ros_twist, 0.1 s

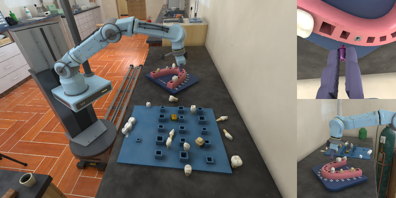R 663 370 94, 14 11 -98, -61 80 1, 10. Camera 1017 -368 491, -51 61 -61, 79 61 -6

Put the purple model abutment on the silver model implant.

twist: {linear: {x: -0.005, y: 0.084, z: -0.023}, angular: {x: 0.00, y: 0.00, z: 0.00}}
gripper: {position: 0.000}
